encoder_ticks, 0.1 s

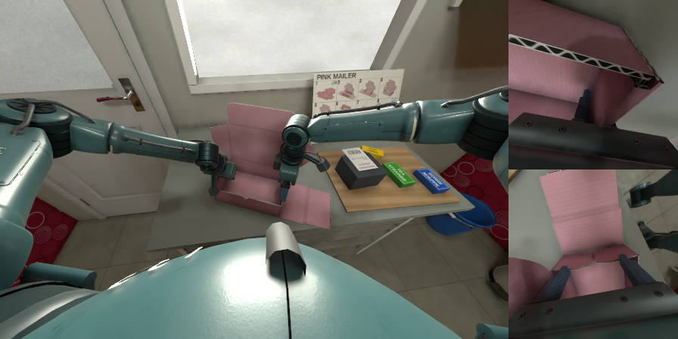R joints 95 19 -113 94 94 -68 -9, 444 -48 87, 0 1 -100, -99 13 0, 92. L joints 87 39 -119 102 54 -51 74, 504 171 21, 40 -5 -91, 12 99 0, 13. Torso joints 427. Base. Head 7 49. Camera 103 9 533, 66 9 -75, 13 -99 0
3130,2261,765,3115,3118,1269,1943,92,3036,2494,697,3212,2659,1466,2892,13,427,0,0,2048,2133,2601

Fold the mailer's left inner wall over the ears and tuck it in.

3139,2261,764,3127,3119,1257,2011,92,3015,2495,692,3196,2626,1490,2903,9,426,0,0,2048,2134,2601
